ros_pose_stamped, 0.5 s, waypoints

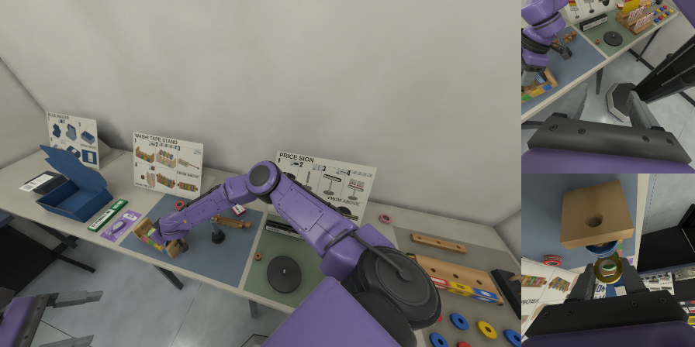R 650 43 894, 61 32 -72, -47 88 0, 47. L 400 193 1054, -21 -74 -64, -96 27 1, 72. Base. Head -38 42. Camera 116 -51 1541, 59 -45 -67, -61 -79 0
right_pose: {position: {x: 0.6501, y: 0.0426, z: 0.8935}, orientation: {x: -0.223, y: 0.901, z: 0.090, w: 0.361}}
right_gripper: {position: 0.0465}
left_pose: {position: {x: 0.4001, y: 0.1932, z: 1.0542}, orientation: {x: 0.550, y: -0.720, z: 0.255, w: 0.338}}
left_gripper: {position: 0.0716}
base: {forward: 0.0000, left: 0.0000, turn_left: 0.000}
head: {pan: -0.655, tilt: 0.735}

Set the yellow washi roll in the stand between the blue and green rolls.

right_pose: {position: {x: 0.6479, y: 0.0409, z: 0.8695}, orientation: {x: -0.223, y: 0.901, z: 0.090, w: 0.361}}
right_gripper: {position: 0.0376}
left_pose: {position: {x: 0.4002, y: 0.1932, z: 1.0542}, orientation: {x: 0.550, y: -0.720, z: 0.255, w: 0.338}}
head: {pan: -0.653, tilt: 0.735}
